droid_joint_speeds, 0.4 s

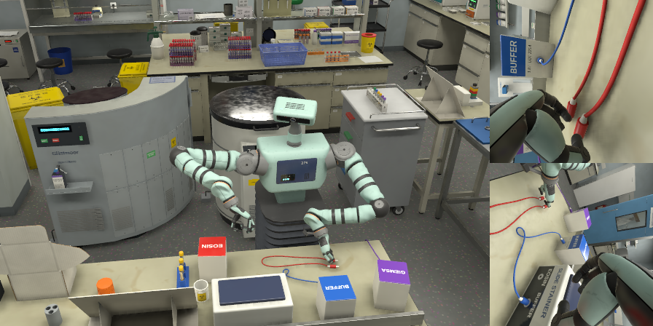R joints 29 106 -19 128 114 -45 -27, 422 -302 252, 44 -17 -88, 34 94 -1, 19, tips 14 17 90, 14 62 91, 5 36 62. L joints 65 32 -92 121 77 -146 137, 374 110 16, 12 55 -83, -98 21 0, 13, tips 14 -22 89, 14 -57 90, 5 -37 61. Torso joints 287. Base. Camera 1875 -485 1427, -86 12 -50, 14 99 -1

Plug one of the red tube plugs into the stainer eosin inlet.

[0.00, 0.00, 0.00, 0.00, 0.00, 0.00, 0.00, 0.76, 0.000, 0.000, 0.000, 0.000, 0.000, 0.000, 0.000, 0.000, 0.000, -0.04, -0.03, -0.04, -0.07, -0.12, 0.09, -0.06, 0.80, 0.000, 0.018, 0.006, -0.002, -0.016, 0.006, -0.001, 0.000, 0.006, 0.000, 0.000, 0.000, 0.000]
